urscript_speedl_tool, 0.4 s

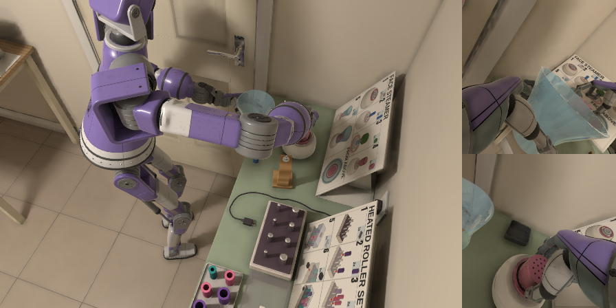R 234 1050 828, 0 100 0, 55 0 84, 57, tips 15 10 124, 24 81 126, 6 82 126, -10 41 57. L 61 1094 943, 61 28 -74, -77 0 -64, 93, tips 15 8 124, 20 -103 125, 4 -97 126, -12 -95 121. Base. Camera 1156, -2 82 57, 100 2 0

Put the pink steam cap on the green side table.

speedl(in_tool([0.002, -0.001, 0.001, 0.00, 0.00, 0.84]), a=5) # right
rq_move(91) # right
set_thumb([0.000, 0.000, 0.000]) # right
set_index([0.000, 0.003, 0.000]) # right
set_middle([0.000, 0.003, 0.000]) # right
set_ring([0.000, -0.004, 0.019]) # right
speedl(in_tool([0.000, 0.000, 0.000, 0.00, 0.00, 0.00]), a=5) # left
rq_move(50) # left
set_thumb([-0.002, 0.003, -0.001]) # left
set_index([0.000, 0.000, 0.000]) # left
set_middle([0.000, 0.000, 0.000]) # left
set_ring([0.000, 0.000, 0.000]) # left
set_base([0.000, 0.000, 0.000])
